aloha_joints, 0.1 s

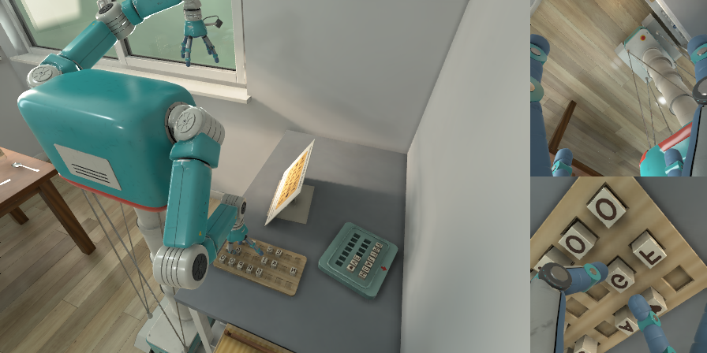R joints -55 21 -10 135 12 -79 6, 38 -326 49, -2 1 -100, 100 1 -2, 28, tips 0 -21 124, 96 0 108, 0 21 124, -96 0 109. L joints 113 23 -63 69 -71 107 -14, 418 -16 568, 0 0 -100, 0 -100 0, 126, tips 0 73 123, 73 0 123, 0 -73 123, -73 0 123. Torso joints 674. Base. Camera -476 -656 894, 70 30 -65, 39 -92 0
[1.964, 0.403, -1.101, 1.213, -1.242, 1.871, -0.252, 1.00, 0.000, 0.073, 0.123, 0.073, 0.000, 0.123, 0.000, -0.073, 0.123, -0.073, 0.000, 0.123, -0.955, 0.359, -0.175, 2.358, 0.202, -1.379, 0.098, 0.22, 0.000, -0.021, 0.124, 0.096, 0.000, 0.108, 0.000, 0.021, 0.124, -0.096, 0.000, 0.109, 0.674, 0.000, 0.000, 0.000]

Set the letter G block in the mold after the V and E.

[1.965, 0.402, -1.101, 1.212, -1.242, 1.871, -0.253, 1.00, 0.000, 0.073, 0.123, 0.073, 0.000, 0.123, 0.000, -0.073, 0.123, -0.073, 0.000, 0.123, -0.945, 0.356, -0.175, 2.343, 0.202, -1.375, 0.098, 0.23, 0.000, -0.020, 0.124, 0.097, 0.000, 0.108, 0.000, 0.021, 0.124, -0.096, 0.000, 0.109, 0.674, 0.000, 0.000, 0.000]
